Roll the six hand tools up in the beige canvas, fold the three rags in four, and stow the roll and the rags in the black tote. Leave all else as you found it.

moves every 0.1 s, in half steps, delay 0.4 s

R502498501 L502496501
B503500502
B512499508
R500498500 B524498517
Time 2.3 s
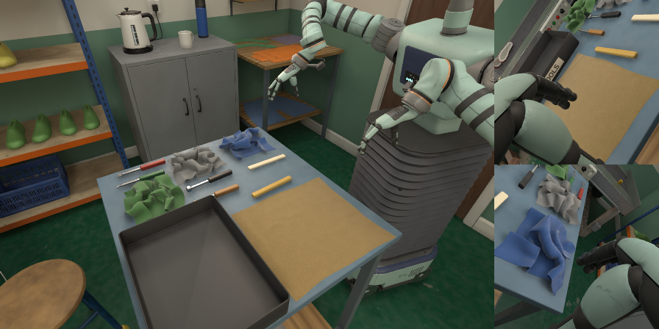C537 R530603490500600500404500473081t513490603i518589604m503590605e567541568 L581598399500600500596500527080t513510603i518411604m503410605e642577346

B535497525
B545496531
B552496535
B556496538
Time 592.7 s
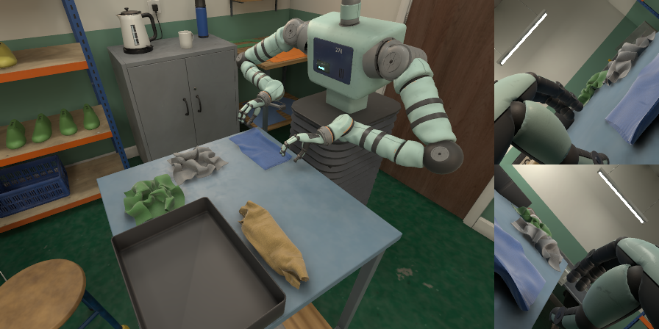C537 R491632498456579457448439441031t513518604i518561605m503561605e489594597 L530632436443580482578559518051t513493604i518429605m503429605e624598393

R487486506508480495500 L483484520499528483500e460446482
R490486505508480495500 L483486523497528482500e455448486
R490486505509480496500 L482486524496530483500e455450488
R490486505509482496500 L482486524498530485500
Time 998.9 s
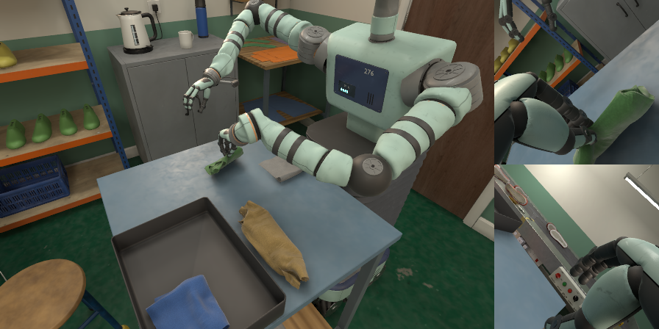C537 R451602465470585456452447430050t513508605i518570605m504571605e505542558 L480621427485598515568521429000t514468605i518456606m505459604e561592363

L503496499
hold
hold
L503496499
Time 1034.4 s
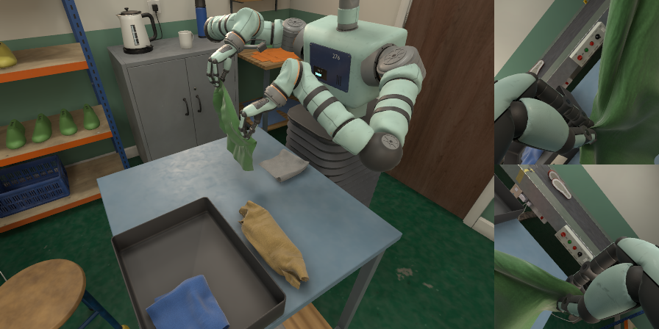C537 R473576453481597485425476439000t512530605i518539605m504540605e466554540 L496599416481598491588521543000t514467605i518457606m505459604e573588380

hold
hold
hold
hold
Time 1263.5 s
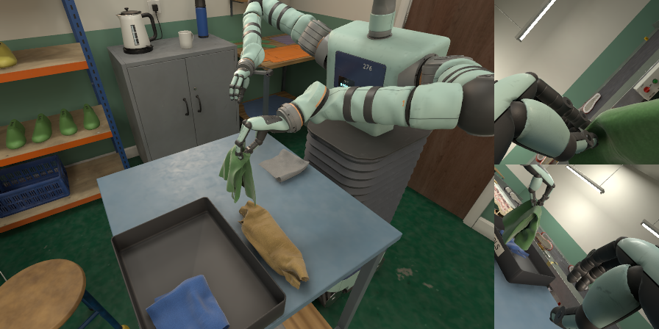C537 R487591460480580444473440425030t513518604i517561605m503561605e507537565 L492584372448581473572559536000t514472604i518460605m503460605e589545346

hold
hold
hold
hold
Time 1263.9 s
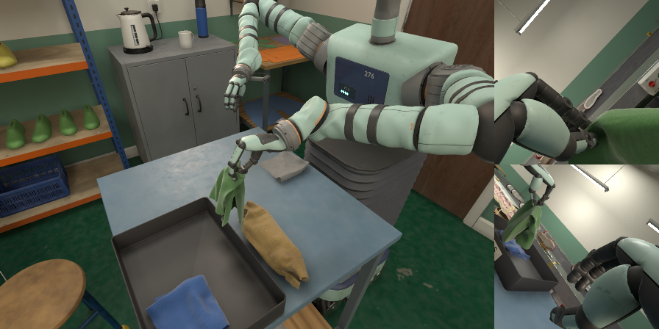C537 R485592446480582446473442423030t513518604i517561605m503561605e505537557 L490587358448582475572558537000t514472604i518460605m503460605e588545337

hold
hold
hold
hold
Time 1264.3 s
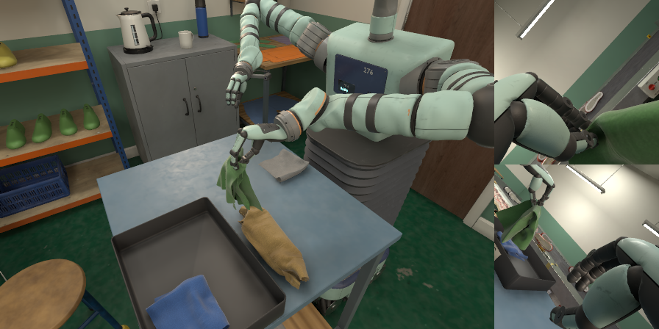C537 R485592450480581445473441424030t513518604i517561605m503561605e505536556 L490586362448581474572558536000t514472604i518460605m503460605e588545337

hold
hold
hold
hold
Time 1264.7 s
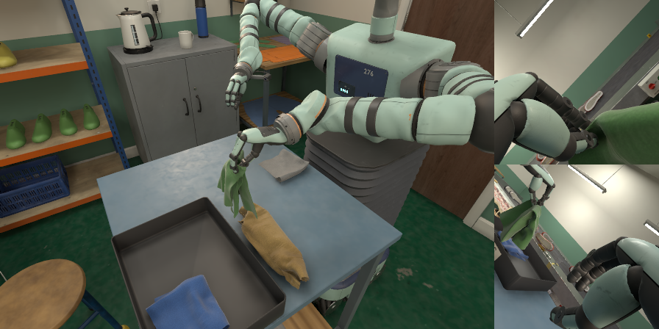C537 R485591449480581445473441424030t513518604i517561605m503561605e505537557 L490585362448581474572559537000t514472604i518460605m503460605e588545337

hold
hold
hold
hold
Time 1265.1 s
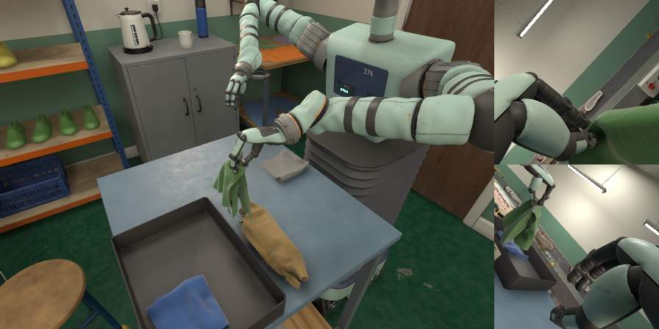C537 R485592449480581445473441424030t513518604i517561605m503561605e505537557 L490586362448581474572558537000t514472604i518460605m503460605e588545337

hold
hold
hold
hold
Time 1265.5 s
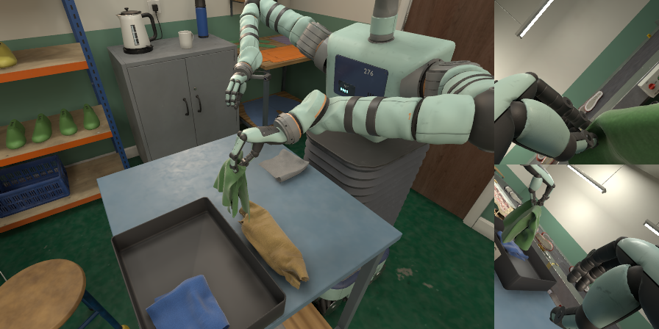C537 R485591449480581445473441424030t513518604i517561605m503561605e505537557 L490585362448581474572559537000t514472604i518460605m503460605e588545337

hold
hold
hold
hold
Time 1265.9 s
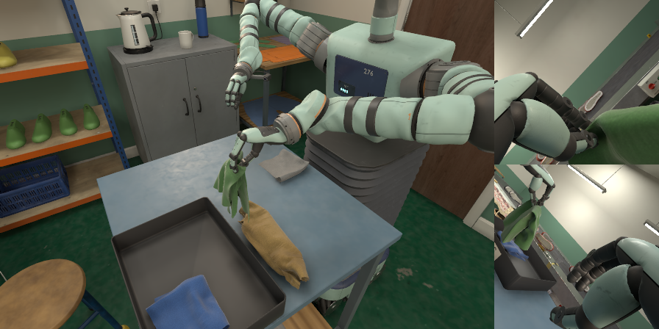C537 R485591449480581445473441424030t513518604i517561605m503561605e505537557 L490585362448581474572559537000t514472604i518460605m503460605e588545337

hold
hold
hold
L496498495
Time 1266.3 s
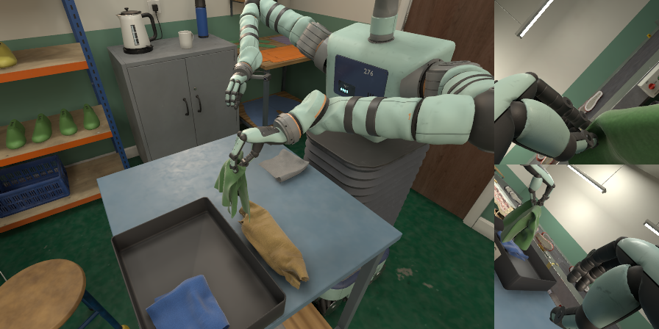C537 R485591449480581445473441424030t513518604i517561605m503561605e505537557 L490585362448581474572559537000t514472604i518460605m503460605e588545337

L486498489
L476498482499498502500
L467500477499496502500
L459500475499496502500
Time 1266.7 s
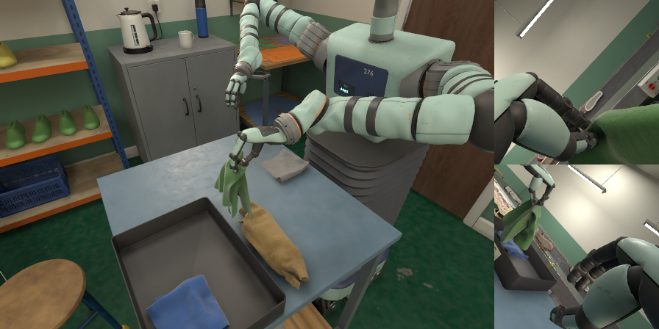C537 R485591449480581445473441424030t513518604i517561605m503561605e505537557 L490585362448581474572559537000t514472604i518460605m503460605e588545337

L457498471499496502500e474504512
L455500470499496502500e473504514
L455500470e470512514
L458502469499496502500e469512516
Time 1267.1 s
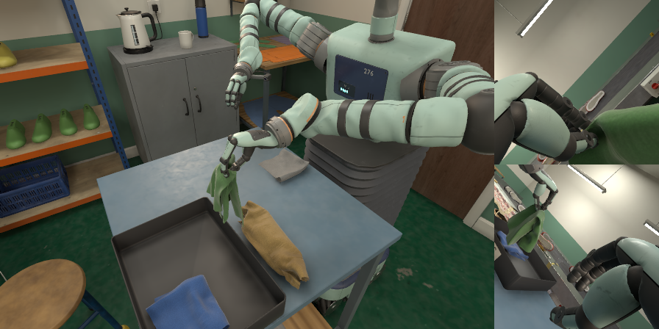C537 R485591449480581445473441424030t513518604i517561605m503561605e505537557 L483586357448581472571559538000t514472604i518460605m503460605e583547339

L457506471500496504500e468514518
L457508471
L459512472498498503500
L459514472497496505500
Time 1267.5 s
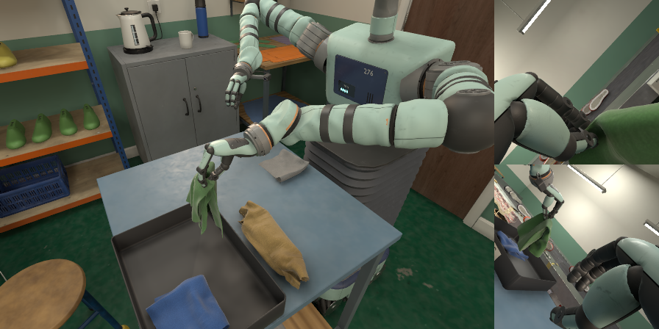C537 R485591449480581445473441424030t513518604i517561605m503561605e505537557 L474587351448580471570560539000t514472604i518460605m503460605e579548341

L459518472
L460520473498498503500
L464520475497498505500
L471522479497498505500e469526528
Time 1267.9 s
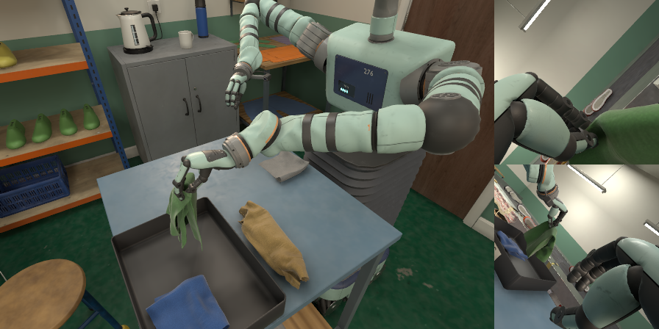C537 R485591449480581445473441424030t513518604i517561605m503561605e505536557 L464589345447579469568561540000t514472604i518460605m503460605e572551345

L476522482498498503500
L480522487
L482526487498500503500
L484528488
